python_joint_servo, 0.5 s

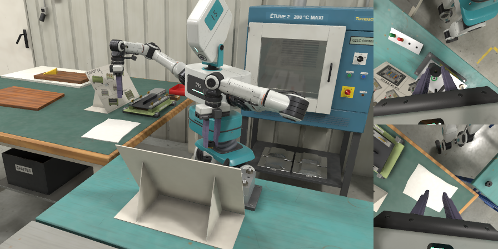R joints 144 67 -125 103 -68 101 58, 400 -380 1122, 0 0 -100, 43 90 0, 45. L joints 135 78 -110 136 -66 100 140, 284 295 1070, 1 -1 -100, -99 15 -1, 34. Torso joints 387. Base. Camera 1010 1246 1622, -50 -78 -37, -84 54 1
right.servo_j([2.505, 1.167, -2.175, 1.792, -1.185, 1.765, 1.006])
right.gripper.move(0.045)
left.servo_j([2.360, 1.358, -1.914, 2.373, -1.150, 1.737, 2.445])
left.gripper.move(0.034)
torso.move(0.387)
base.move(0.000, 0.000, 0.000)

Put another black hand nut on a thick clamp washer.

right.servo_j([2.506, 1.166, -2.175, 1.794, -1.186, 1.765, 1.008])
left.servo_j([2.425, 1.590, -1.851, 2.383, -1.142, 1.962, 2.707])
left.gripper.move(0.022)
